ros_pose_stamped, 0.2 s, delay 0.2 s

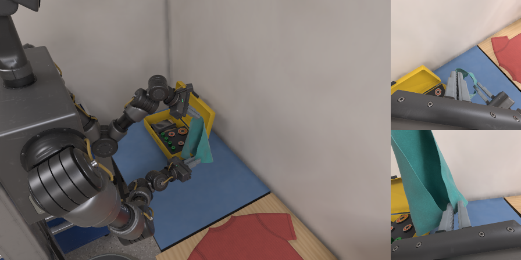R 561 44 169, 98 15 -9, 15 -99 0, 10. L 584 94 373, 68 -21 -71, -60 -72 -36, 1. Base. Camera 88 -672 1072, 41 64 -65, 85 -52 3
right_pose: {position: {x: 0.5607, y: 0.0441, z: 0.1688}, orientation: {x: -0.735, y: -0.057, z: -0.674, w: 0.050}}
right_gripper: {position: 0.0100}
left_pose: {position: {x: 0.5838, y: 0.0942, z: 0.3731}, orientation: {x: -0.846, y: 0.373, z: -0.379, w: 0.046}}
left_gripper: {position: 0.0014}
base: {forward: 0.0000, left: 0.0000, turn_left: 0.000}

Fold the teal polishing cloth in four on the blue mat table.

right_pose: {position: {x: 0.5600, y: 0.0471, z: 0.1684}, orientation: {x: -0.736, y: -0.058, z: -0.673, w: 0.051}}
right_gripper: {position: 0.0071}
left_pose: {position: {x: 0.5836, y: 0.0943, z: 0.3729}, orientation: {x: -0.845, y: 0.373, z: -0.379, w: 0.046}}
left_gripper: {position: 0.0000}
